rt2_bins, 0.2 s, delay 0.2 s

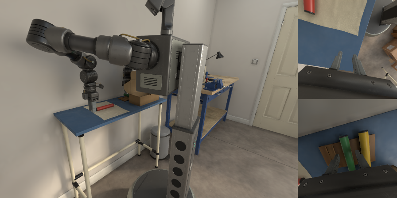R 543 -312 54, 0 0 -100, -25 -97 0, 48. L 423 222 86, 0 0 -100, -97 26 0, 32. Base. Camera -257 770 431, 44 -84 -31, -88 -47 3

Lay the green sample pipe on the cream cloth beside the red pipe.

0 128 128 123 128 128 128 143 128 128 128 128 128 128 181 128 128 128
